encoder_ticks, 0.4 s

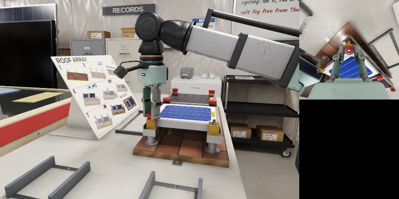R joints -97 106 88 88 0 -106 128, -27 608 991, 0 0 -100, 50 86 0, 26. Torso joints 557. Base. Camera -542 378 1157, 89 41 -22, 42 -91 0
941,3250,88,88,2046,846,3499,26,557,0,0,2048

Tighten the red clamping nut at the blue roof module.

942,3251,89,89,2047,844,3957,41,558,0,0,2048
